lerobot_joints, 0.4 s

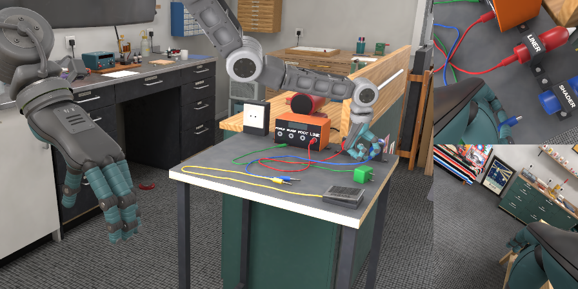R joints -6 89 -29 144 22 -57 77, 359 -289 247, 0 0 -100, 100 0 0, 96, tips 15 -12 123, 21 106 124, 4 106 125, -13 107 122. L joints 13 31 24 53 18 -74 157, 431 687 33, 61 22 -76, 76 9 64, 0, tips 18 -36 106, 19 -55 109, 7 -45 63, -10 -43 55. Torso joints 602. Base. Camera 760 -609 508, -54 78 -33, 82 58 1
{"right_j1.pos": -5.7, "right_j2.pos": 88.5, "right_j3.pos": -29.4, "right_j4.pos": 143.9, "right_j5.pos": 21.5, "right_j6.pos": -56.9, "right_j7.pos": 76.5, "right_grip.pos": 100, "right_thumb_x.pos": 14.9, "right_thumb_y.pos": -12.0, "right_thumb_z.pos": 123.1, "right_index_x.pos": 21.1, "right_index_y.pos": 105.6, "right_index_z.pos": 124.2, "right_middle_x.pos": 3.9, "right_middle_y.pos": 106.3, "right_middle_z.pos": 125.3, "right_ring_x.pos": -12.5, "right_ring_y.pos": 106.7, "right_ring_z.pos": 121.6, "left_j1.pos": 12.8, "left_j2.pos": 31.2, "left_j3.pos": 23.7, "left_j4.pos": 53.0, "left_j5.pos": 17.6, "left_j6.pos": -74.2, "left_j7.pos": 156.7, "left_grip.pos": 0, "left_thumb_x.pos": 17.7, "left_thumb_y.pos": -35.7, "left_thumb_z.pos": 106.2, "left_index_x.pos": 18.8, "left_index_y.pos": -54.7, "left_index_z.pos": 109.1, "left_middle_x.pos": 6.6, "left_middle_y.pos": -45.4, "left_middle_z.pos": 62.7, "left_ring_x.pos": -9.9, "left_ring_y.pos": -43.4, "left_ring_z.pos": 55.2, "t1.pos": 601.6, "forward.pos": 0.0, "left.pos": 0.0, "turn_left.pos": 0.0}

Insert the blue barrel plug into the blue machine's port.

{"right_j1.pos": -5.7, "right_j2.pos": 88.5, "right_j3.pos": -29.4, "right_j4.pos": 143.8, "right_j5.pos": 21.6, "right_j6.pos": -56.9, "right_j7.pos": 76.4, "right_grip.pos": 100, "right_thumb_x.pos": 14.9, "right_thumb_y.pos": -12.0, "right_thumb_z.pos": 123.1, "right_index_x.pos": 21.1, "right_index_y.pos": 105.6, "right_index_z.pos": 124.3, "right_middle_x.pos": 3.9, "right_middle_y.pos": 106.3, "right_middle_z.pos": 125.3, "right_ring_x.pos": -12.6, "right_ring_y.pos": 106.7, "right_ring_z.pos": 121.6, "left_j1.pos": 12.1, "left_j2.pos": 32.0, "left_j3.pos": 22.7, "left_j4.pos": 52.4, "left_j5.pos": 16.1, "left_j6.pos": -71.0, "left_j7.pos": 155.2, "left_grip.pos": 0, "left_thumb_x.pos": 21.6, "left_thumb_y.pos": -62.5, "left_thumb_z.pos": 84.8, "left_index_x.pos": 25.8, "left_index_y.pos": -25.7, "left_index_z.pos": 82.5, "left_middle_x.pos": 6.6, "left_middle_y.pos": -44.6, "left_middle_z.pos": 62.8, "left_ring_x.pos": -9.9, "left_ring_y.pos": -43.5, "left_ring_z.pos": 55.2, "t1.pos": 601.6, "forward.pos": 0.0, "left.pos": 0.0, "turn_left.pos": 0.0}
